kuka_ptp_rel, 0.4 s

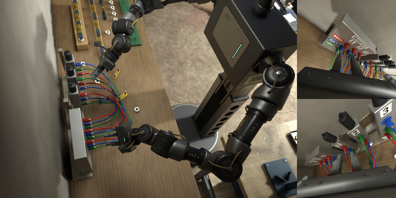R joints 62 28 -67 89 -38 -44 131, 715 -112 1123, 74 28 -61, -10 -85 -51, 25. L joints 58 40 -60 89 -40 -30 122, 718 224 1121, 72 -33 -62, 5 -86 51, 25. Torso joints 933. Base. Camera 756 582 2125, -23 -44 -87, -95 29 10

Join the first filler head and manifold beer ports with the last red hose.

R: PTP_REL {A1 -4.82, A2 10.96, A3 -0.09, A4 12.40, A5 9.74, A6 -7.99, A7 0.26}
L: PTP_REL {A1 -5.38, A2 1.27, A3 -0.58, A4 12.16, A5 9.98, A6 -18.31, A7 3.77}
